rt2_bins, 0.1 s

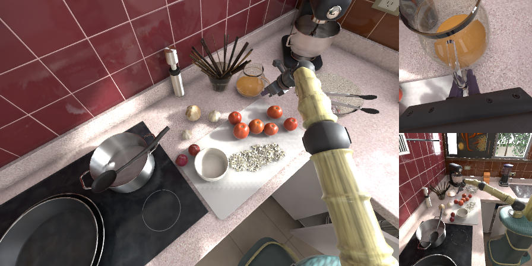R 691 -456 946, 50 0 -86, -1 -100 0, 11. Camera 392 148 1602, 43 -29 -85, -64 -77 -6

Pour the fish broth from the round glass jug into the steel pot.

0 120 126 138 128 128 128 254
